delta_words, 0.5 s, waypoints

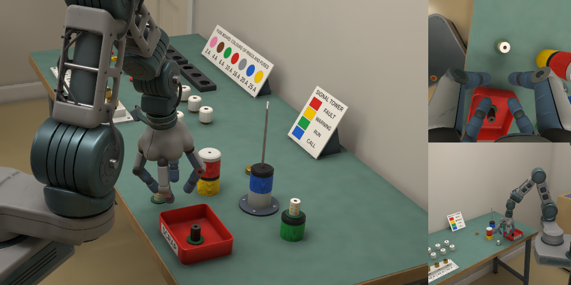R -54 774 1269, 12 99 12, 99 -11 -10, 47, tips 0 -33 157, 33 0 157, 0 33 157, -33 0 157. Base. Camera 852, 2 47 88, 100 -5 0

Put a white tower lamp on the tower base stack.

R left 34 up 1 away 57 tipnear 1 ccw 10 tipright 1 open 1t500499500i500500500m500500500r500500500 B500500500
